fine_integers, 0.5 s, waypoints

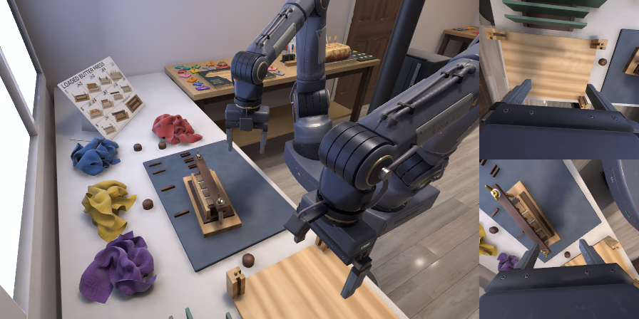R 402 -74 1056, 0 0 -100, -82 57 0, 80. L 471 310 1064, 0 0 -100, 0 -100 0, 110. Base. Camera 743 493 1486, -40 -71 -58, -88 48 2
40185,-7372,105631,-14580,27766,6,7954,47103,31036,106443,31411,4,-22,11000,0,0,0

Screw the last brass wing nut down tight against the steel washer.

done
